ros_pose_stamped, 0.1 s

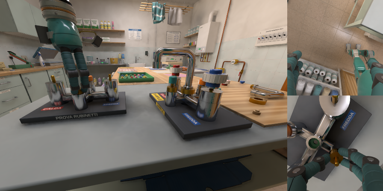R 500 -24 939, -3 -1 -100, -96 -26 3, 15, tips 0 -16 144, 12 14 146, -12 17 146. L 301 380 1116, 0 0 -100, 0 -100 0, 126, tips 0 75 145, 12 -74 147, -12 -74 147. Base. Head -30 20. Camera 185 -47 1010, 81 -47 -34, -50 -87 0
right_pose: {position: {x: 0.5002, y: -0.0238, z: 0.9389}, orientation: {x: 0.795, y: -0.607, z: -0.008, w: 0.011}}
right_gripper: {position: 0.0147}
right_thumb: {thumb_x: 0.0000, thumb_y: -0.0165, thumb_z: 0.1445}
right_index: {index_x: 0.0115, index_y: 0.0138, index_z: 0.1461}
right_middle: {middle_x: -0.0115, middle_y: 0.0167, middle_z: 0.1460}
left_pose: {position: {x: 0.3015, y: 0.3799, z: 1.1164}, orientation: {x: -1.000, y: 0.000, z: -0.002, w: 0.001}}
left_gripper: {position: 0.1261}
left_thumb: {thumb_x: 0.0000, thumb_y: 0.0751, thumb_z: 0.1454}
left_index: {index_x: 0.0115, index_y: -0.0740, index_z: 0.1466}
left_middle: {middle_x: -0.0115, middle_y: -0.0740, middle_z: 0.1466}
base: {forward: 0.0000, left: 0.0000, turn_left: 0.000}
head: {pan: -0.523, tilt: 0.349}

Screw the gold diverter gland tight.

right_pose: {position: {x: 0.4970, y: -0.0230, z: 0.9398}, orientation: {x: 0.621, y: -0.783, z: -0.015, w: 0.009}}
right_gripper: {position: 0.0000}
right_thumb: {thumb_x: 0.0000, thumb_y: 0.0191, thumb_z: 0.1221}
right_index: {index_x: 0.0115, index_y: -0.0156, index_z: 0.1303}
right_middle: {middle_x: -0.0115, middle_y: -0.0126, middle_z: 0.1316}
left_pose: {position: {x: 0.3009, y: 0.3801, z: 1.1163}, orientation: {x: -1.000, y: 0.000, z: -0.002, w: 0.001}}
base: {forward: 0.0000, left: -0.0001, turn_left: 0.000}
